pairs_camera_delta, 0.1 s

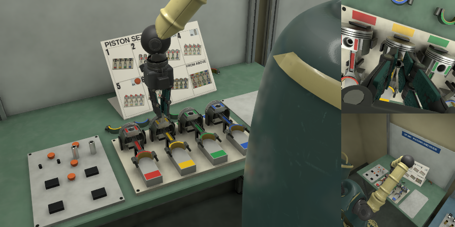R -31 -14 1096, 5 85 52, 92 -24 30, 13. Base. Camera 675, -5 -85 -52

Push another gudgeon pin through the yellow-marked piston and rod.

position x=+0 y=+5 z=+3 rotation rx=+0.1 ry=+0.0 rz=-0.1 grip=-13 | base forward=+0 left=+0 turn_left=+0.0
